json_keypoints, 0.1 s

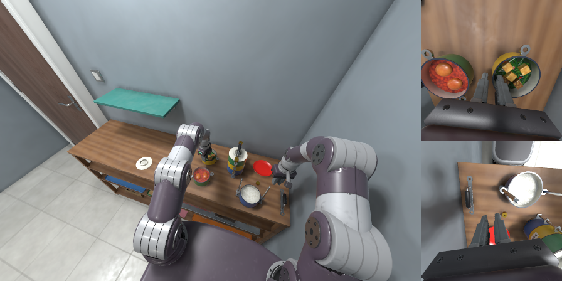R 475 -189 179, 1 0 -100, -24 97 0, 16. L 571 249 82, 0 0 -100, 98 -17 0, 19. Base. Camera 21 26 862, 66 22 -72, 31 -95 0
{"right": {"points": [473.9, -189.7, 298.9, 478.8, -206.5, 178.9, 470.3, -171.9, 179.0]}, "left": {"points": [570.4, 248.9, 202.3, 589.8, 245.1, 82.4, 551.3, 251.9, 82.3]}, "base": [0.0, 0.0, 0.000]}

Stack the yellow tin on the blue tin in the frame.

{"left": {"points": [572.4, 249.4, 185.3, 591.8, 245.6, 65.4, 553.3, 252.3, 65.3]}, "base": [-0.1, 0.1, 0.000]}
